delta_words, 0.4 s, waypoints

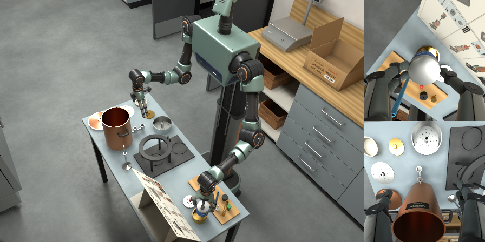R -214 1329 1358, 0 100 0, 54 0 -84, 126, tips 0 -75 146, 12 74 147, -12 74 147. L 157 1456 774, 0 100 0, -96 0 26, 60, tips 0 40 145, 12 -37 147, -12 -38 147. Base. Camera 2363, 2 73 69, 100 -3 0

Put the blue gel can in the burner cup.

R right 0 L left 5 down 14 away 16 cw 2 close 15t500485498i500511499m500512499 B500500500
